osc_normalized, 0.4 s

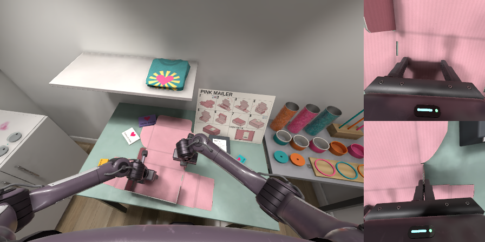R 465 -11 73, 19 -3 -98, -20 -98 0, 3. L 406 185 17, 25 -5 -97, -21 -98 0, 80. Base. Camera 127 2 836, 62 1 -78, 2 -100 0

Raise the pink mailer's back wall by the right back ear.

[-0.286, 0.053, -0.003, 0.009, 0.008, -0.001, 1.00, -0.001, -0.002, 0.001, 0.000, 0.000, 0.000, -0.46, 0.000, 0.000, 0.000]
